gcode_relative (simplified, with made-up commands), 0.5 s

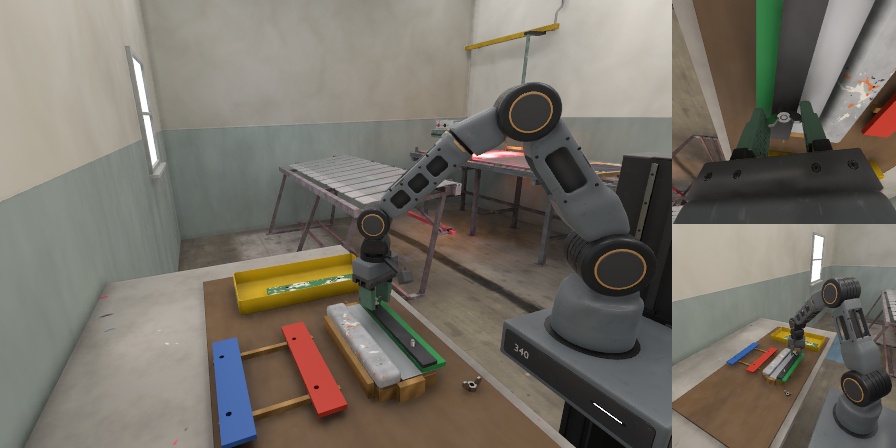R 413 -252 993, 0 0 -100, 94 34 0, 39. Base. Camera 746 401 1404, -33 -89 -30, -93 36 -3

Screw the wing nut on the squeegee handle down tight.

G91 G1 X0.0 Y0.0 Z0.0 A0.0 B0.0 C-50.9 S29.9
